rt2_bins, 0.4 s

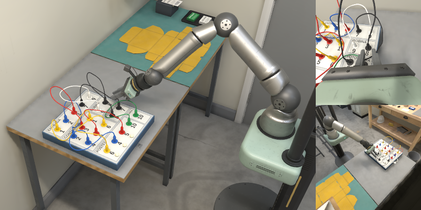R 733 187 95, 74 20 -64, 26 -97 0, 20. Camera 0 1363 1284, 30 -68 -67, -89 -45 6

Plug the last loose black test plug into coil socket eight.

0 77 131 186 129 124 129 144
